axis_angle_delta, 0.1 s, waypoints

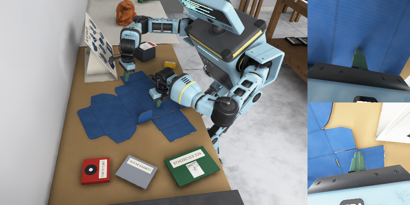R 560 -217 35, 10 0 -100, 2 -100 0, 0. L 496 40 17, 1 -21 -98, -100 -2 -1, 0. Base. Camera 992 829 841, -39 -65 -66, -87 49 3

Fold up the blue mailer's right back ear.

right position: 2.8 -1.0 -1.2; rotation: -0.15 -0.98 0.09 1.2
left position: -0.1 -0.1 -0.8; rotation: 0.04 0.32 0.95 1.1; gripper: 0.0
base: 0.0 0.0 0.0
